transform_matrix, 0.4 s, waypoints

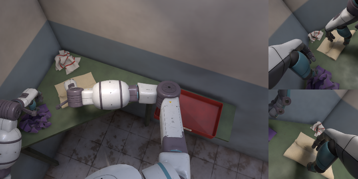R 755 30 61, 7 0 -100, 100 1 7, 58, tips 21 19 153, 30 97 154, 5 97 154. L 733 218 135, 0 0 -100, -91 41 0, 29, tips 21 -33 153, 30 -83 154, 6 -83 154. Base. Camera 111 -87 1286, 40 -16 -90, -38 -92 0
right matrix: -0.012 0.998 0.068 0.755 1.000 0.012 0.002 0.030 0.001 0.068 -0.998 0.061; gripper: 0.058; thumb: 0.021 0.019 0.153; index: 0.030 0.097 0.154; middle: 0.005 0.097 0.154
left matrix: -0.414 -0.910 0.003 0.733 -0.910 0.414 0.004 0.218 -0.005 -0.001 -1.000 0.135; gripper: 0.029; thumb: 0.021 -0.033 0.153; index: 0.030 -0.083 0.154; middle: 0.006 -0.083 0.154
base: 0.000 0.000 0.000

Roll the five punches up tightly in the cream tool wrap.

right matrix: -0.013 0.998 0.061 0.772 1.000 0.013 -0.002 0.004 -0.003 0.061 -0.998 0.068; gripper: 0.054; thumb: 0.021 0.021 0.153; index: 0.030 0.095 0.154; middle: 0.006 0.096 0.154
left matrix: -0.414 -0.910 0.002 0.734 -0.910 0.414 0.004 0.218 -0.005 0.000 -1.000 0.134
